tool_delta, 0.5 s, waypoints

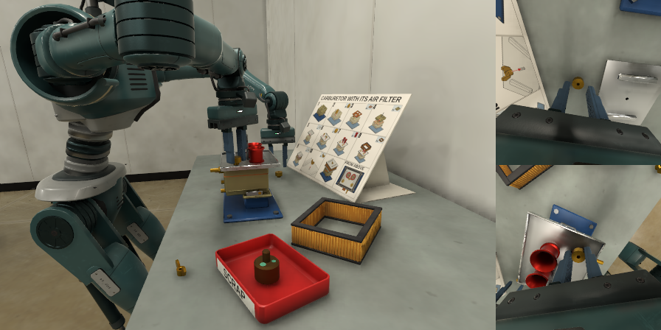R -35 151 663, 1 100 1, -76 1 -65, 23. L 91 248 951, 0 100 -1, -100 0 4, 31. Base. Camera 295, -1 25 97, 100 5 0

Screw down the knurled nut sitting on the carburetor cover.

R499499500500502637490 L500500500 B500500500
